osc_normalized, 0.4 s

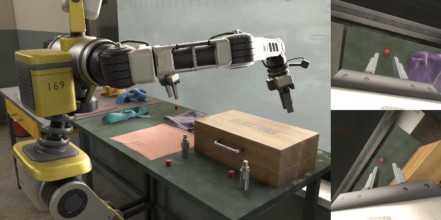R 635 -335 908, 23 -21 -95, -67 -74 0, 37. L 640 290 832, 31 1 -95, 0 -100 -1, 40. Base. Camera -343 -896 1207, 59 76 -28, 78 -62 -1

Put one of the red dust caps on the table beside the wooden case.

[0.164, 0.020, -0.332, -0.005, -0.004, -0.004, 0.27, 0.000, 0.000, 0.000, 0.000, 0.000, 0.000, 0.28, 0.000, 0.000, 0.000]
